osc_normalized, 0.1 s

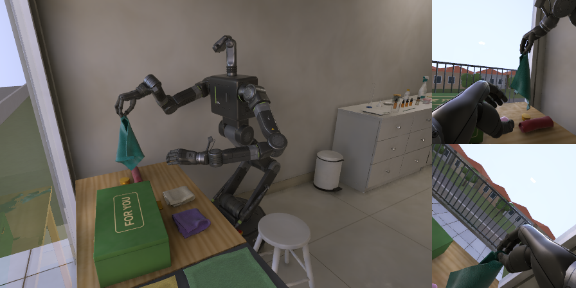R 675 -10 1114, 41 -2 -91, 91 5 40, 0, tips 16 43 122, 24 56 126, 4 55 125, -13 50 122, -27 52 109. L 509 181 904, 28 -82 -49, -83 4 -55, 40, tips 15 -19 125, 21 -74 126, 4 -74 126, -13 -75 121, -28 -77 110. Base. Camera 1001 1274 1419, -53 -77 -35, -82 57 -1

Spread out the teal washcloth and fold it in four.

[-0.029, 0.011, -0.002, 0.006, 0.018, 0.040, 1.00, 0.000, 0.000, 0.000, 0.000, 0.000, 0.000, 0.000, 0.000, 0.000, 0.000, 0.000, 0.000, 0.000, 0.000, 0.000, -0.001, -0.015, 0.003, -0.045, 0.027, 0.035, 0.17, 0.000, 0.000, 0.000, 0.000, 0.000, 0.000, 0.000, 0.000, 0.000, 0.000, 0.000, 0.000, 0.000, 0.000, 0.000, 0.000, 0.000, 0.000]
